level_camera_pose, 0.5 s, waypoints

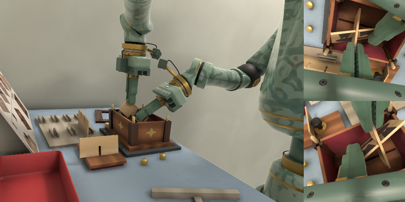R -16 154 617, -76 60 -25, -31 0 95, 0. L -49 116 639, 0 100 3, 51 2 -86, 3. Base. Camera 231, 2 18 98, 100 -9 0
R496539404424560475469500595000 L488529410500600503551502414003 B500500500

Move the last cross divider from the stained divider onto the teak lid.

R497540405425562476470500595000 L487528410500600500550501414000
